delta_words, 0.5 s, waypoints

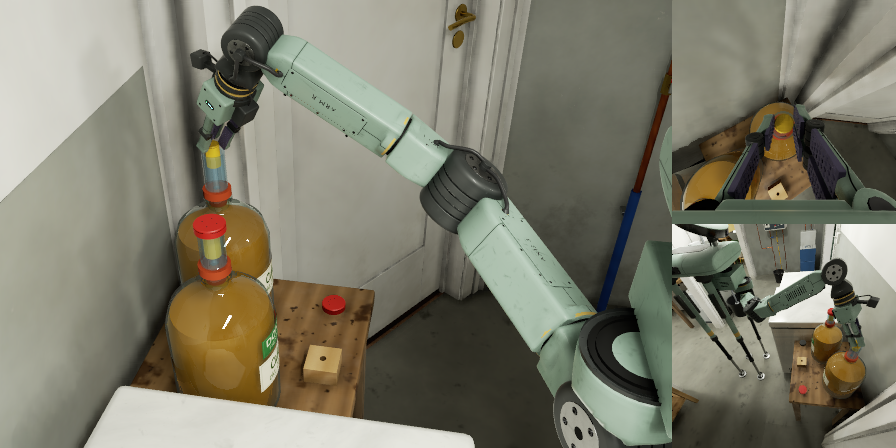R -204 546 1027, -37 84 39, 65 -7 76, 24. Base. Camera 945, 0 57 82, 100 0 0

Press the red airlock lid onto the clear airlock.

R down 2 tipaway 0 open 12 B500500500
